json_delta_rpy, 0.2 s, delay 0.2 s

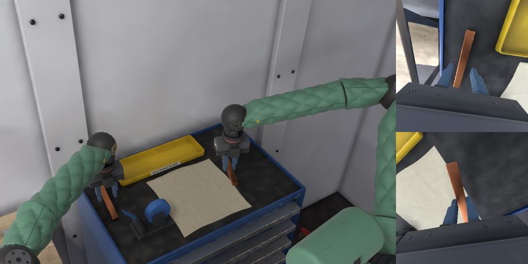R 659 -124 74, 0 0 -100, -32 -95 0, 20. L 760 285 44, 0 0 -100, -7 -100 0, 40. Base. Camera -259 606 1148, 66 -42 -62, -51 -86 4

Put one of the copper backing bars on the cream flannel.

{"right": {"position": {"x": -11.4, "y": 27.6, "z": -0.3}, "rotation": {"roll": 0.0, "pitch": 0.1, "yaw": -14.4}, "grip": 0.00}, "left": {"position": {"x": -0.1, "y": 0.2, "z": 0.0}}}
